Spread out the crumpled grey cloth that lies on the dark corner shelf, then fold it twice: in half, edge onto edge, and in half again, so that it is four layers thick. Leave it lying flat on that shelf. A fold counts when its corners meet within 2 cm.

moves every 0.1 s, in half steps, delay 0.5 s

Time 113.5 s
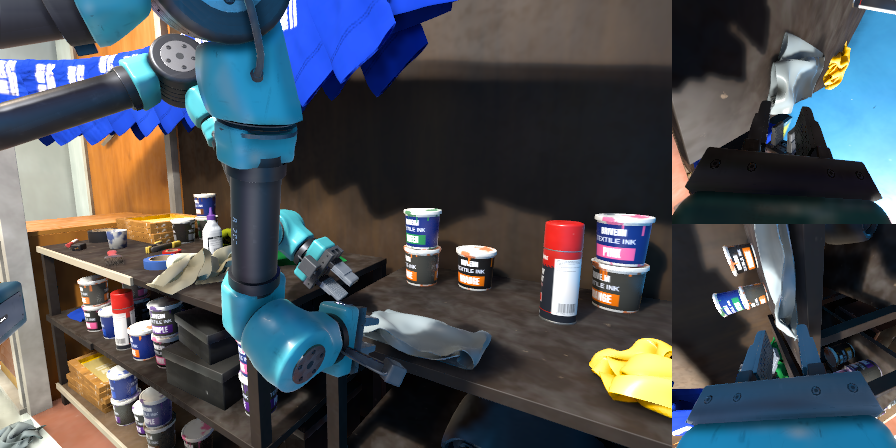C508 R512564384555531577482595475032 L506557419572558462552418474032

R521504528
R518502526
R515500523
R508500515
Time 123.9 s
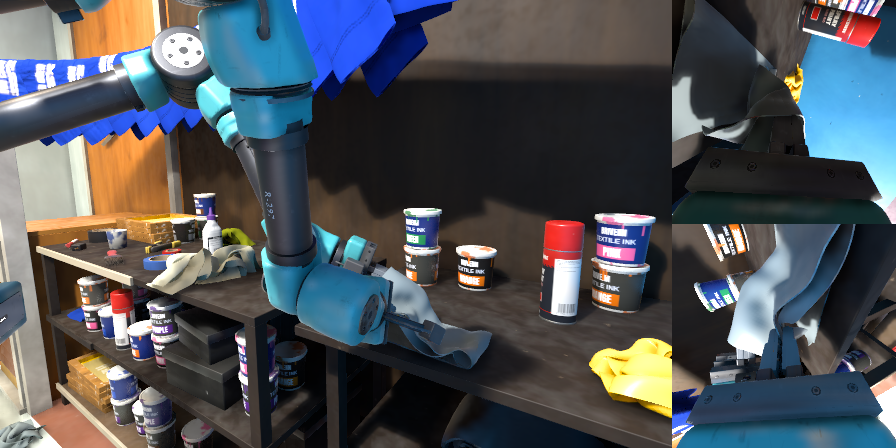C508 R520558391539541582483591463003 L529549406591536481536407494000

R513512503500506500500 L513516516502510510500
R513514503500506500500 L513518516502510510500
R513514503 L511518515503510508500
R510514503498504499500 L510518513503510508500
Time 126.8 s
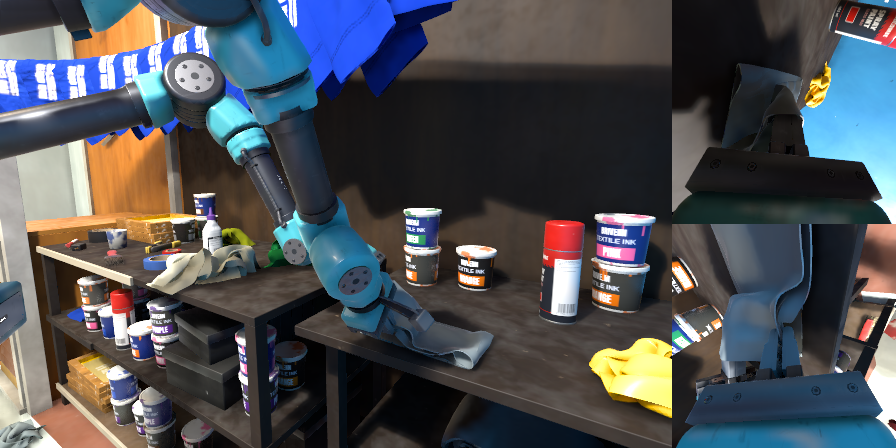C508 R521567396537575555458567438003 L530559417580552469548414481000

R500500500530498486500 L501502498
R499498502531498485500
R499496502530500481500
R499498502530500481500
R497498500527498484500 L500502500
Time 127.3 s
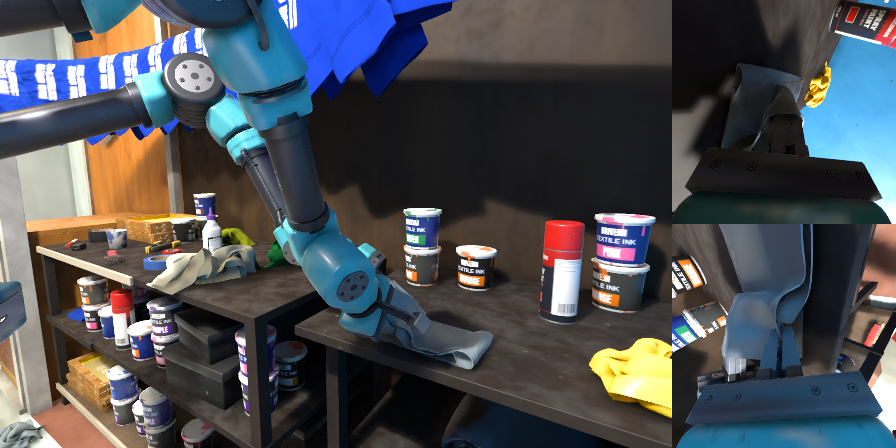C508 R521567396543568559463573443003 L530559416580552469548414481000

R497498500518498489500
R500498500507500495500
hold
hold
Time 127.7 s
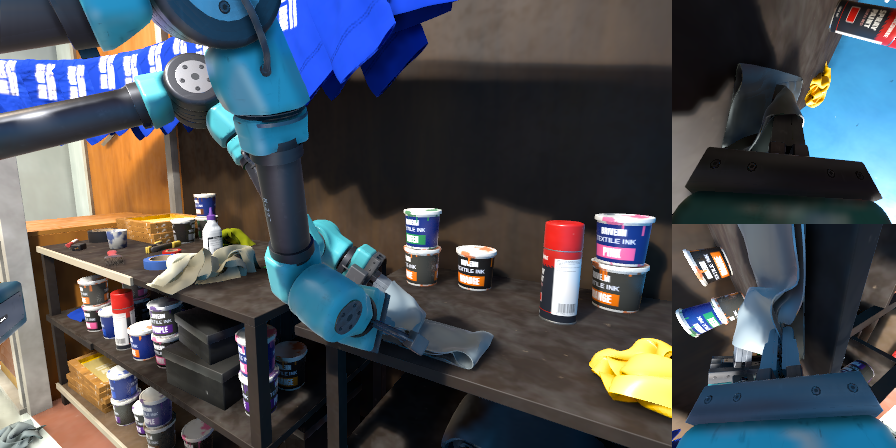C508 R521567396550549572473587459002 L530559416580552469548414481000

R500500500500500500512
hold
hold
hold
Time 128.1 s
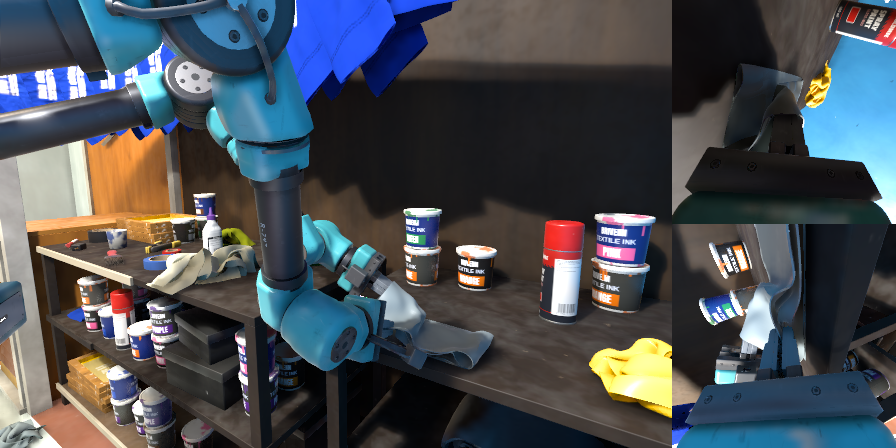C508 R520567396553535577481594471002 L530559416580552469548414481000

hold
hold
hold
hold
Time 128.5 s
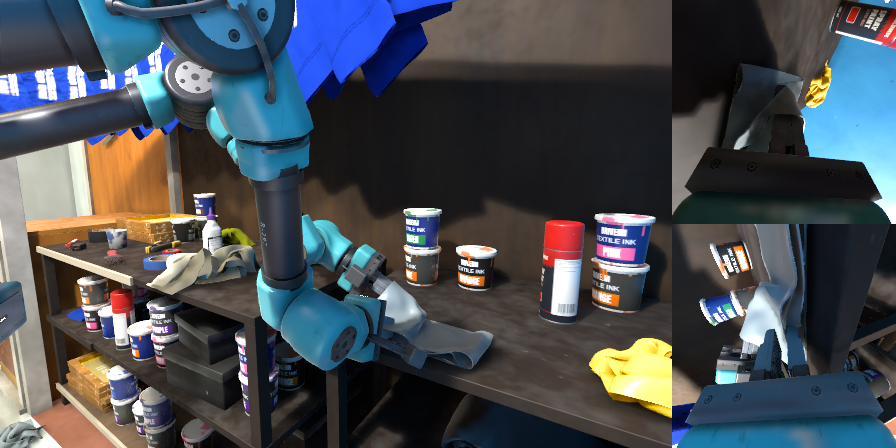C508 R520567396553535577481594471015 L530559416580552469548414481000

R498492499500496500500 L500508503502502501500
R497486500500494500500 L501516508503504505500
R497486500500492500500 L501520511502504507500
R496492502500490500500 L502520513502504507500
R499496502500492500500 L504518511503504505500
R499498504500494500500 L504514511503504503500
R500498503
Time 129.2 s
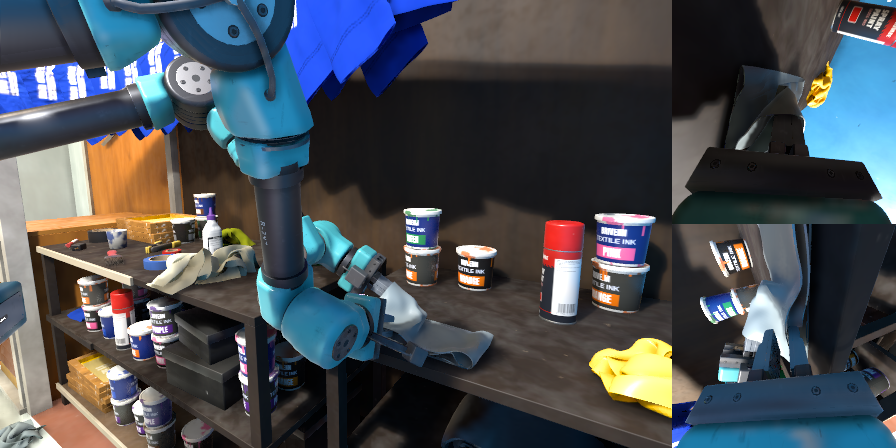C508 R520566396552535578481594471014 L530561417579553468549415480000

hold
L500500500
hold
R500500500500500500486 L499502502
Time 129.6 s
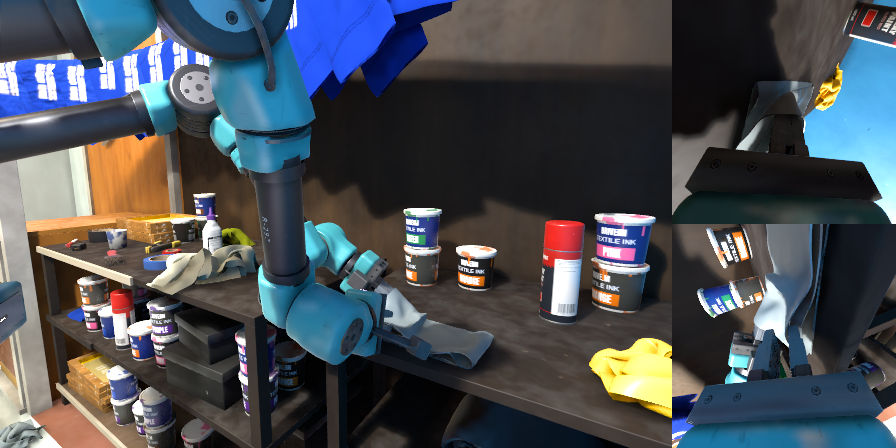C508 R520564397547535581483594469014 L531565419575557467552418477000

R499502504500506500500 L489504507500500503500
R501504508500510500500 L478506510
R502504510500510500500 L471504515500502503500
R502504507500510500500 L467504517502502504500
R500502506500508500500 L467502517502502504500
R500502503500506500500 L465502513503502505500
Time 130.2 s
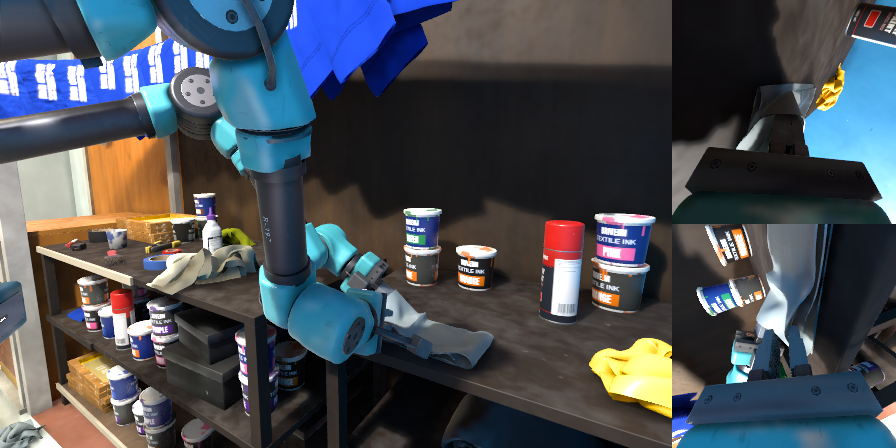C508 R520564397546535582483594469014 L531565420575557467552418476000

L462500507503504508500
L463496503505504510500
L464496498505506510500
L468494494505506510500
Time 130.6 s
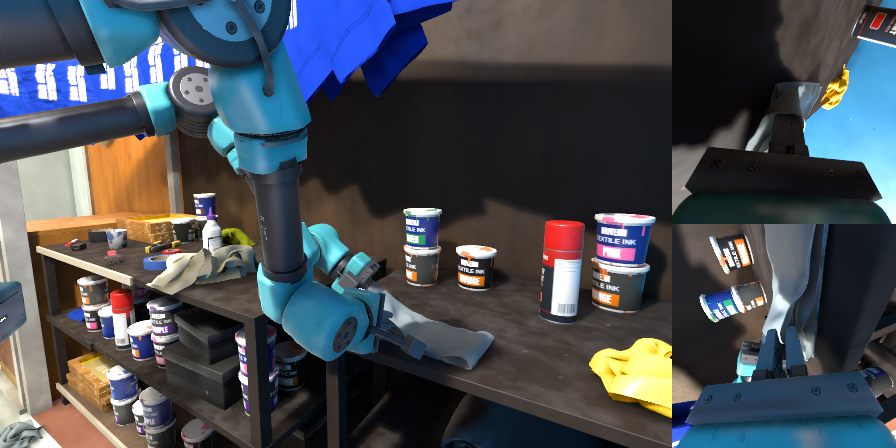C508 R520565398552535578481594471004 L525567423573559467554420475000

L480498496
L494500498500502503500
hold
hold
